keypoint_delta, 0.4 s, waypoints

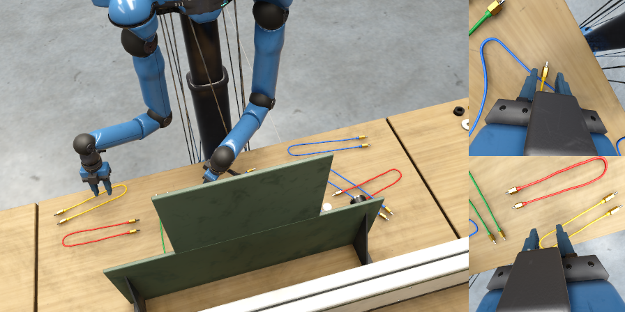R -562 1341 795, 2 97 -26, -100 0 -7, 37. L -174 1410 876, -31 93 19, 52 0 85, 38. Base. Camera 1473, -5 82 57, 100 6 0

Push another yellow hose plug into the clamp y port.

L492520501499500493508500515 B500500500
